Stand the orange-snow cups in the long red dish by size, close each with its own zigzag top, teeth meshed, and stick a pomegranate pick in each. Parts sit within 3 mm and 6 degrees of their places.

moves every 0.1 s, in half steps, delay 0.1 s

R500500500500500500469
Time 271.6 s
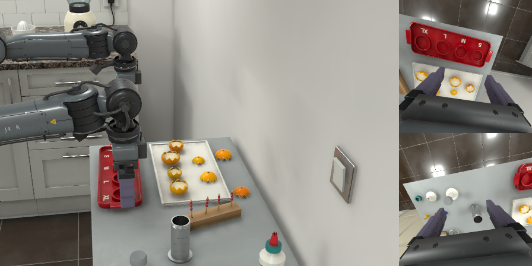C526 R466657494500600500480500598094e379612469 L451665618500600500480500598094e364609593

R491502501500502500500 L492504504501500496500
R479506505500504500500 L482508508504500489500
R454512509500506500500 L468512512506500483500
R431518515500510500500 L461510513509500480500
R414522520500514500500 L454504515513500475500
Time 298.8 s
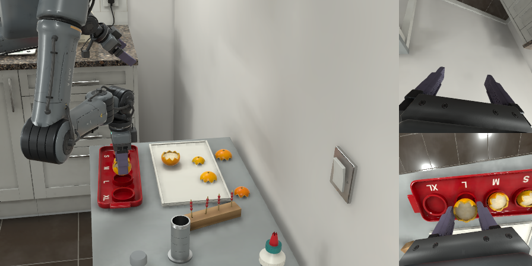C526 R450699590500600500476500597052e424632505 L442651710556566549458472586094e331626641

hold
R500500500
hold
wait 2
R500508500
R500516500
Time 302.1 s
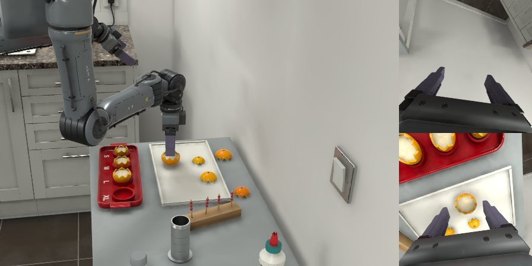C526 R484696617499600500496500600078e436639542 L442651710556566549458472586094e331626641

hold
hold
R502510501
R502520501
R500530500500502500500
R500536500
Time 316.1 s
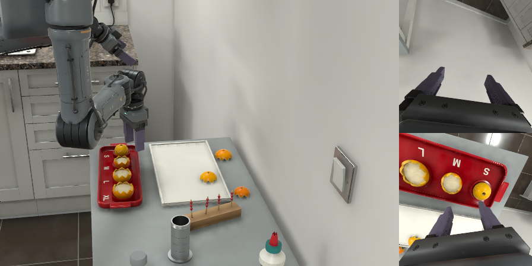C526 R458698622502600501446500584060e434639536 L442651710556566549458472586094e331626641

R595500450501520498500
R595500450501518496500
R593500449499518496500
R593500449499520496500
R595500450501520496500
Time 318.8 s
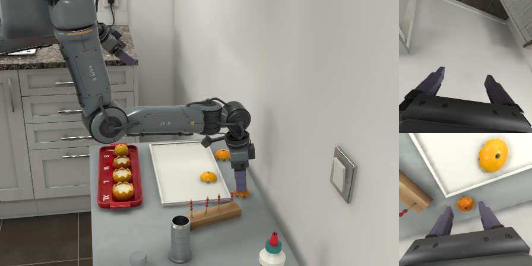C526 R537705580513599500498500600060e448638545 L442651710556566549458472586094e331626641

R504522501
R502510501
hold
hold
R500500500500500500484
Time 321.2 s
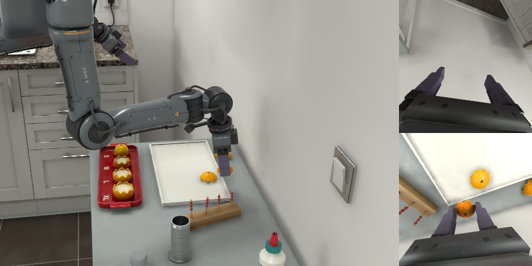C526 R520695586514599500500500600045e437639534 L442651710556566549458472586094e331626641

R400502536500504500500
R398502535500504500500
R400500534
R402500536502504501500
R402500536
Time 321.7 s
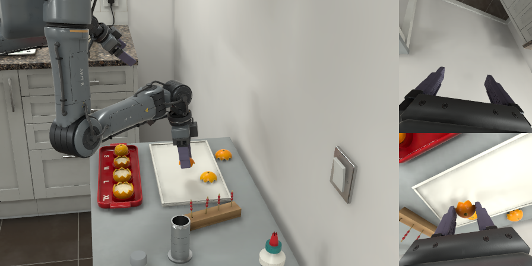C526 R492695596514599499504500600045e436637521 L442651710556566549458472586094e331626641

R400500536499504502500
R400500534
R400500536500502500500
R400500536502504501500
R404500535
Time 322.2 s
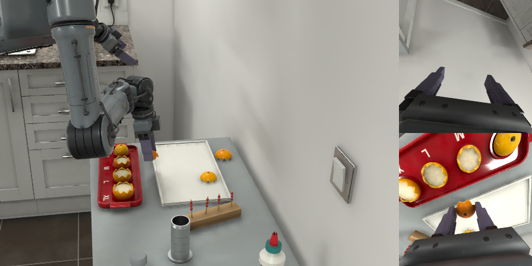C526 R467695604514599499507500600045e446636518 L442651710556566549458472586094e331626641

R409500533499502502500
R437504522499502502500
R467510514
R487510506
R494504504
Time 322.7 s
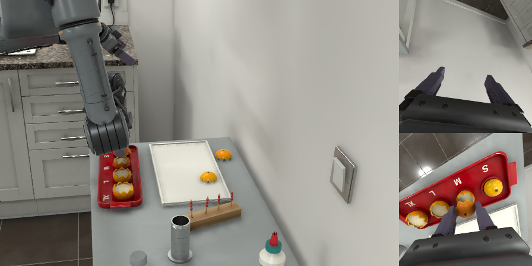C526 R447696611514599498510500600045e451636525 L442651710556566549458472586094e331626641

hold
R500502500
hold
R500500500
hold
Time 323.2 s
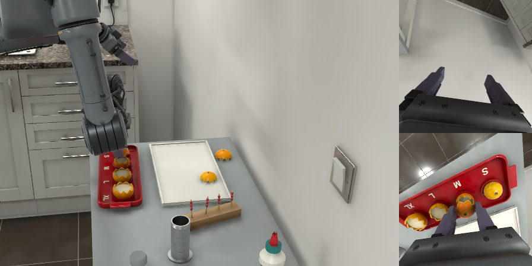C526 R446697611513599499509500600045e451636525 L442651710556566549458472586094e331626641

hold
R500514500500498500500
R500530500500496500500
R500532500
R500524500500500500516
R500512500
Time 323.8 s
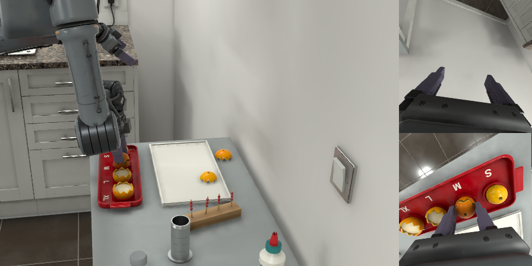C526 R447703611513599499508500600045e446637525 L442651710556566549458472586094e331626641

R500504500
hold
hold
hold
hold
hold
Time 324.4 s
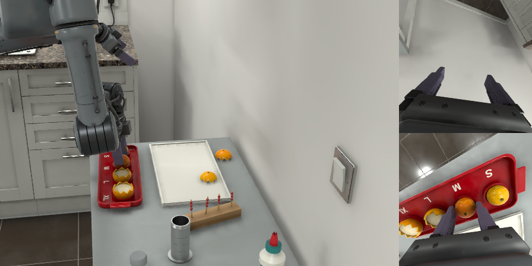C526 R447703611513599499508500600061e446637525 L442651710556566549458472586094e331626641

R500500500
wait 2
R500484500
R504468499500498500512
R532466493500494500500
R562474487499488504500
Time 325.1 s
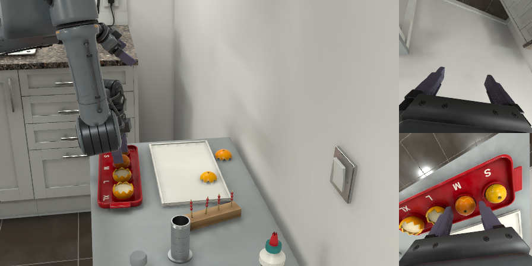C526 R448699611514599499507500600061e449636524 L442651710556566549458472586094e331626641

R583486481498484506500
R597494480500482506500
R604500478500480506500
R604502476499480504500
R604500476499480504500
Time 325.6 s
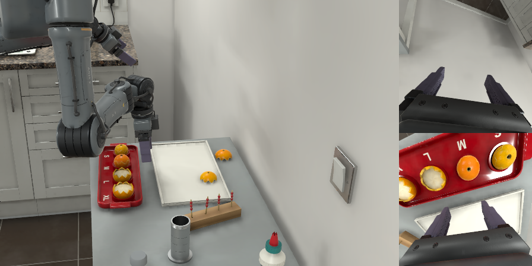C526 R470696606508600500492501600073e436637522 L442651710556566549458472586094e331626641

R606500477498482506500
R603500476500482506500
R603500476501480504500
R602500478499480504500
R595500479499482504500
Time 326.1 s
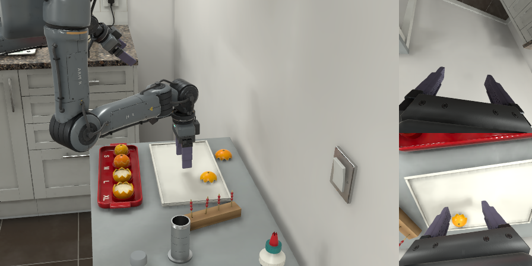C526 R501697599502600501472500596073e434639539 L442651710556566549458472586094e331626641

R565504485499488504500
R532512493
R511512498500498500500
R504506499
R503502499
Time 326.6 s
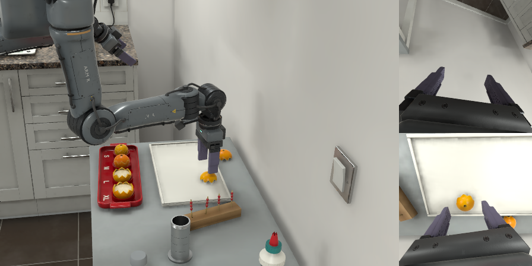C526 R513699596499600500464500593073e439639545 L442651710556566549458472586094e331626641

hold
hold
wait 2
R502510501
R504522501
R502534501
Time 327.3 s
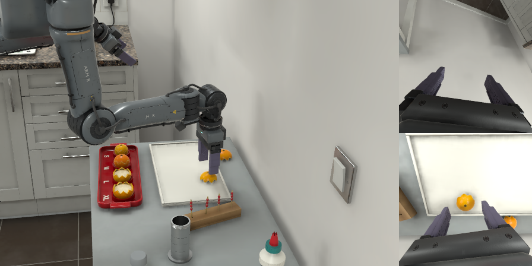C526 R514700596500600500465500594073e440639545 L442651710556566549458472586094e331626641

R502542501
R500536500
R500524500
R501512498
hold
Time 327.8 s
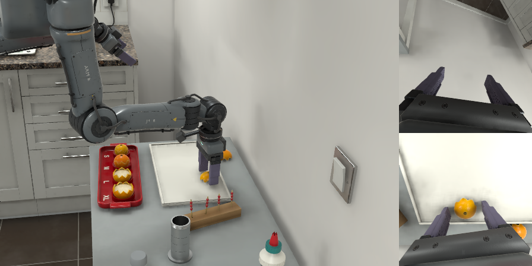C526 R514709596500600500465500594073e440639547 L442651710556566549458472586094e331626641

R500500500
R500500500500500500476
hold
hold
hold
hold
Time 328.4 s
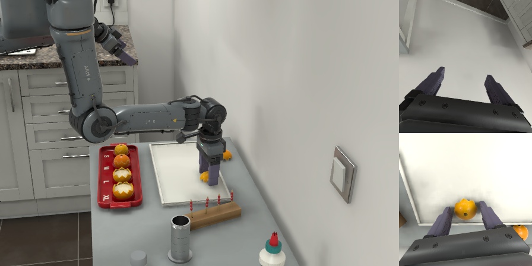C526 R514709596500600500465500594053e440639546 L442651710556566549458472586094e331626641

hold
hold
hold
R500484500
R497464501
R489442500
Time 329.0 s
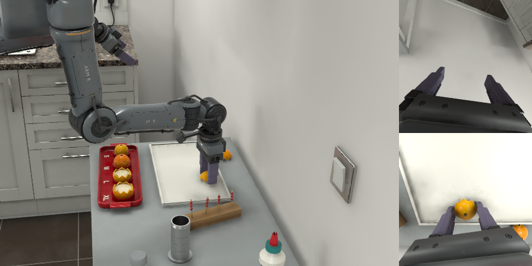C526 R514707596500600500465500593051e440639546 L442651710556566549458472586094e331626641

R474430497500498500500
R438448494500494500500
R407478492500492500500
R391496490499492502500
R391500490499492502500
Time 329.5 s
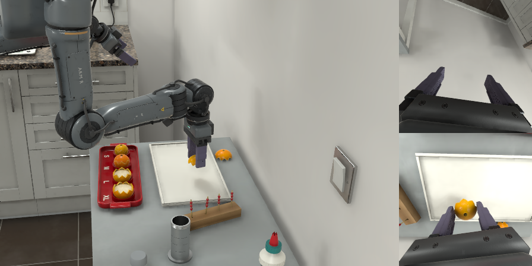C526 R502695595500600500461500592051e432639537 L442651710556566549458472586094e331626641

R393500491500490500500
R391502490500490500500
R391502490500492500500
R394500493499492502500
R396500492499490502500
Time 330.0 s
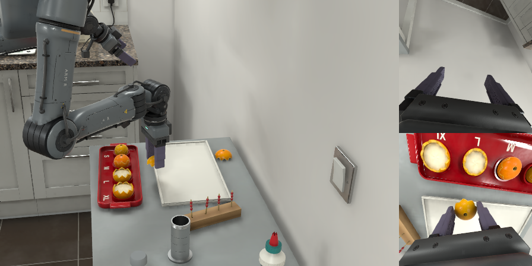C526 R468695592500600500453500588051e420634514 L442651710556566549458472586094e331626641

R405502493500492500500
R432506494500494500500
R465512498
R485510501
hold
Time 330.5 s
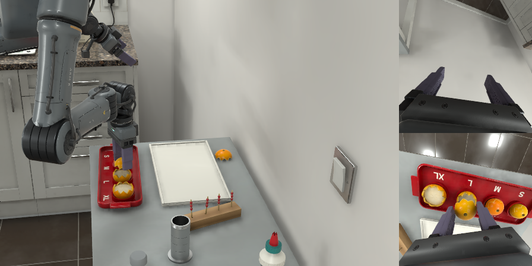C526 R450696591501600500448501586051e424631505 L442651710556566549458472586094e331626641

R498502499
hold
hold
hold
hold
R499514502
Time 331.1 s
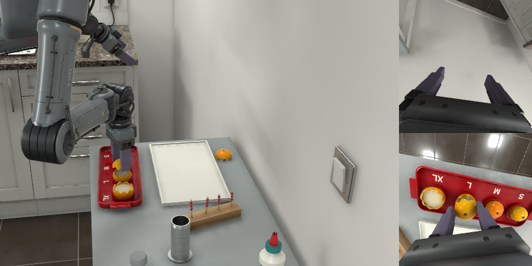C526 R449697591500600500448500586051e424631505 L442651710556566549458472586094e331626641

R499528502500498500500
R499530502
R500524500500500500515
R500514500
hold
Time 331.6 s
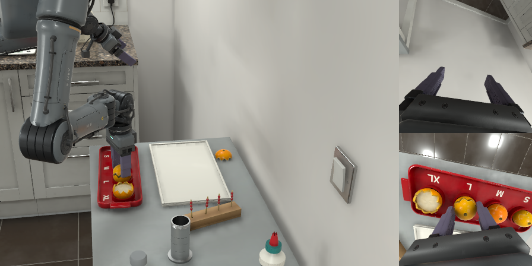C526 R449703591500600499448501585051e423632506 L442651710556566549458472586094e331626641

hold
hold
hold
hold
hold
R500484500
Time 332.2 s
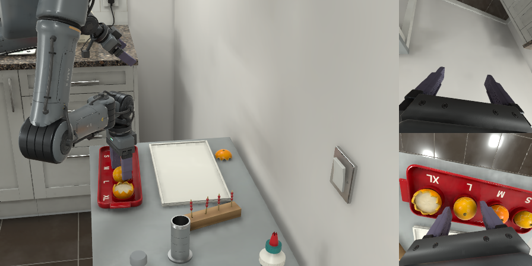C526 R449703591500600500448500585066e422632507 L442651710556566549458472586094e331626641

R504470501500500500507
R524464511500502500500
R545466527500504500500
R570480542501508498500
R586494551501510498500
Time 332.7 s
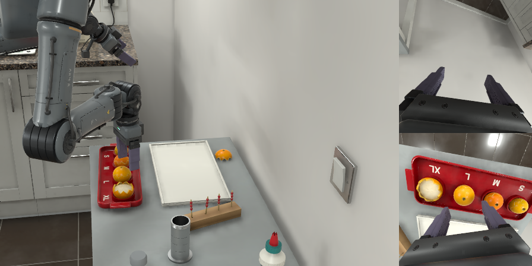C526 R456695595500600500450500586073e424633509 L442651710556566549458472586094e331626641

R592500551501512498500
R593500553501512498500
R593500553501510498500
R593498553501510498500
R592498551501512498500
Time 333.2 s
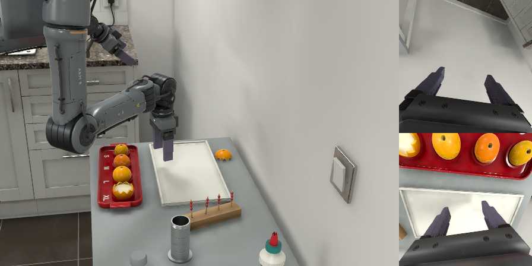C526 R482695609502600500459500591073e430639531 L442651710556566549458472586094e331626641

R592500551501512496500
R592500553501510496500
R592498553501510498500
R594498551501512498500
R592500551501512496500
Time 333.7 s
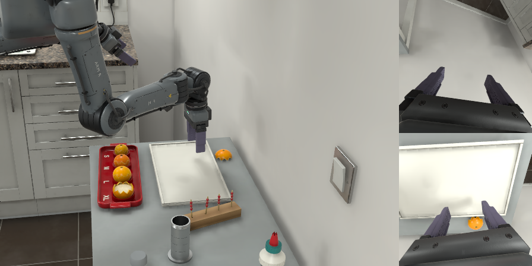C526 R507695624503600501469500595073e445637552 L442651710556566549458472586094e331626641

R587506549501510496500
R575510545501510498500
R549518529
R520524509
R503520499
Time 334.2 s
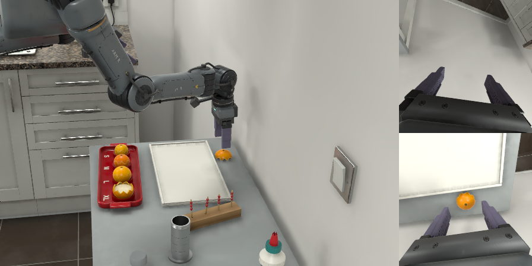C526 R526698635504600501477500597073e461629570 L442651710557566549458472586094e331626641

R502510501
hold
R500502500
R499502497
hold
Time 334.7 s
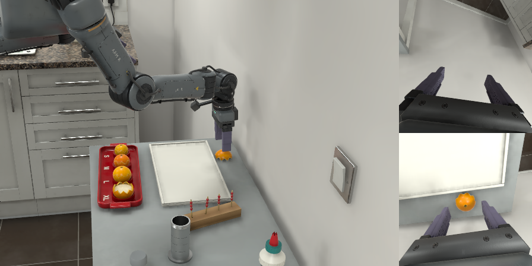C526 R526701635505600501477500597073e461628571 L442651710556566549458472586094e331626641

hold
hold
R502510501
R504522501
R504534501
R502542501
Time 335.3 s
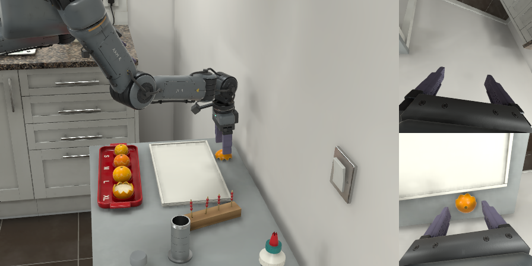C526 R527705634505600501477501597073e462627572 L442651710556566549458472586094e331626641

R502536501
R502524501
R502512501
hold
hold
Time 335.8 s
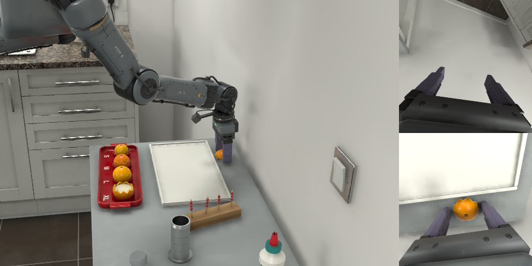C526 R527711635505600501477500597073e464625575 L442651710556566549458472586094e331626641

R500500500500500500481
hold
hold
hold
hold
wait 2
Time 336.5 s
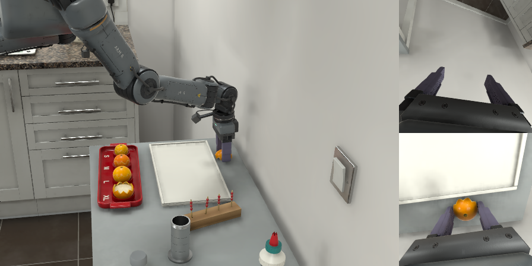C526 R527711635505600501477500597056e464625575 L442651710556566549458472586094e331626641

hold
R500484500
R501464498
R498438495
R487424489
R460438469
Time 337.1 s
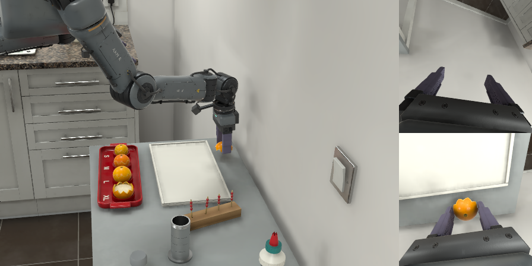C526 R527701634505600501477500597056e462627572 L442651710556566549458472586094e331626641

R435466444500498500500
R419488430
R416498427500498500500
R418500427500496500500
R416502427
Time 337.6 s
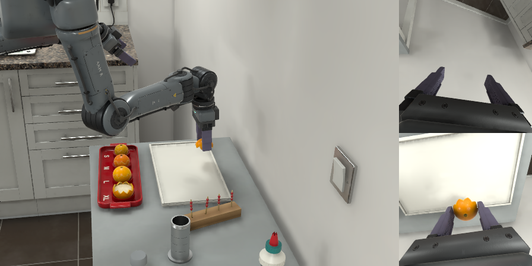C526 R506694616506600502474500597056e443638547 L442651710556566549458472586094e331626641

R418502427499498502500
R418502427499498502500
R419502430499496502500
R417502429
R418500427500498500500
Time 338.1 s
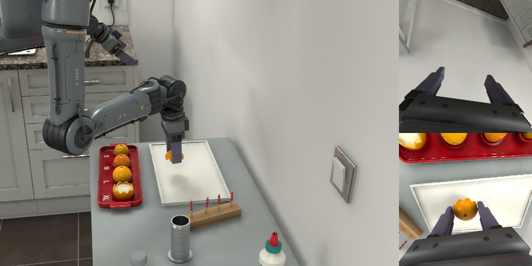C526 R483694596505600502472500596056e426638524 L442651710556566549458472586094e331626641

R420500428500498500500
R420502428500496500500
R419502430
R419500430498498499500
R426500435497498501500
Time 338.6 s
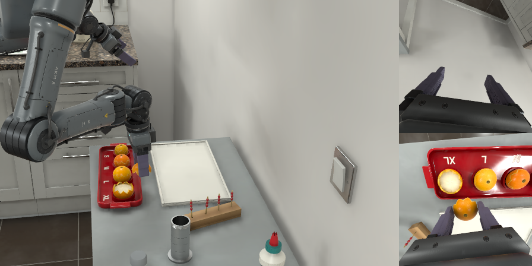C526 R463694579505600502469500595056e414629504 L442651710556566549458472586094e331626641

R451506454499498502500
R474512478
R488510493
R495506496
hold
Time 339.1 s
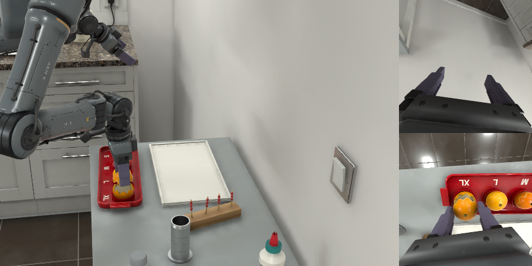C526 R453696570505600502468500595056e410621492 L442651710556566549458472586094e331626641

hold
hold
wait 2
R500516500500496500500
R500530500
R498530499500498500500e493504508
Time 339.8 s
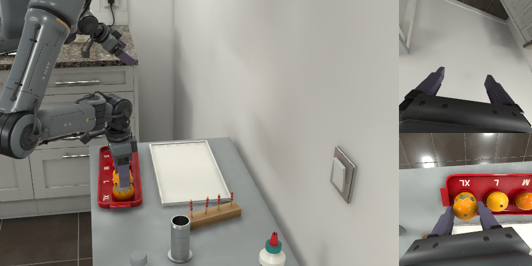C526 R453698570505600502467500594056e407621493 L442651710556566549458472586094e331626641

R500524500500498500515e499502504
R503514499e497502503
Re495500502
hold
hold
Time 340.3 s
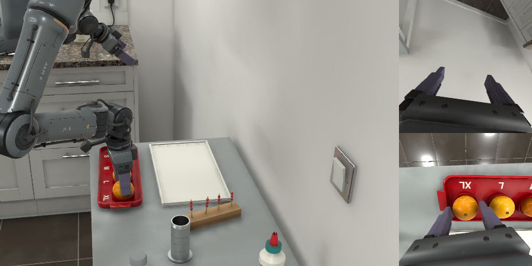C526 R453702570504600502466500594071e407622494 L442651710556566549458472586094e331626641

hold
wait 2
R500486500
R500468500
R503448499
R510434495500502500460
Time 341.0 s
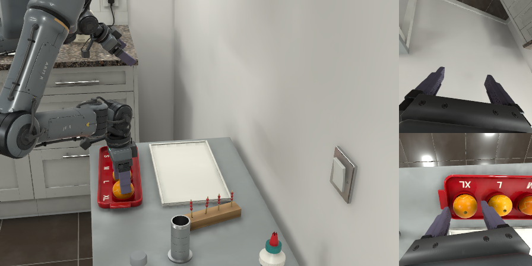C526 R453699570505600502466500594071e408621493 L442651710556566549458472586094e331626641

R535442479500508500460
R564462464499516502460
R577482453499520502500
R583496447499522502465
R590502441497522501500e489538605
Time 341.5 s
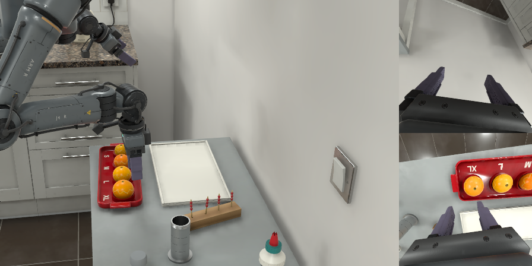C526 R467686561503600501478499597039e392623512 L442651710556566549458472586094e331626641

R588502445499522502500e524540585
R588500447499522502500e547540568
R586502446497520503500e562538552
R585502448497520503500e572536537
R579500452499520502500e571528526
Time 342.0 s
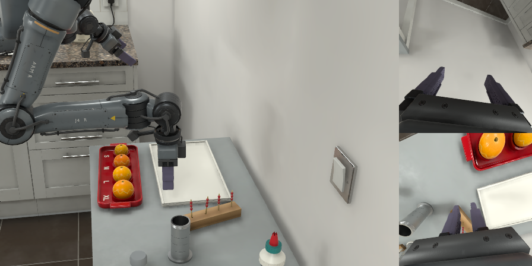C526 R491687546500600500498500600026e404634531 L442651710556566549458472586094e331626641

R552506468500514500500
R525512484
R509510493498502499500
R505504498
R503502499
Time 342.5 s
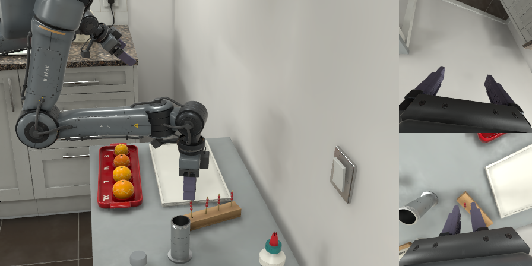C526 R501688540500600500506500600026e411636533 L442651710556566549458472586094e331626641

R500502500
hold
hold
hold
R501508498
R503520497
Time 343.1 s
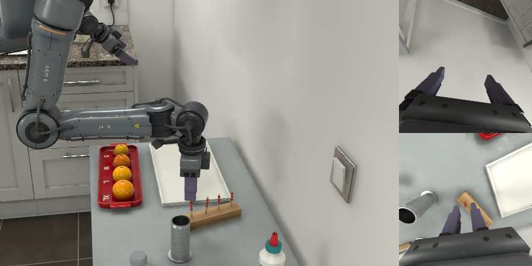C526 R501689540500600500506500600026e411636533 L442651710556566549458472586094e331626641

R503530499
R500536500
R498532499
R500522500
hold
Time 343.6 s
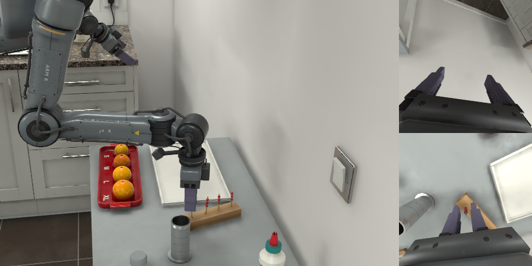C526 R501697540500600500506500600026e412637537 L442651710556566549458472586094e331626641

R500502500
R500500500500500500482
hold
hold
hold
hold
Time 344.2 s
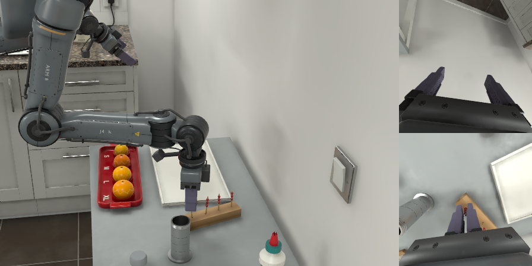C526 R501698540500600500506500600007e412637537 L442651710556566549458472586094e331626641

R500500500500500500497
hold
hold
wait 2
R500486500
R498468499
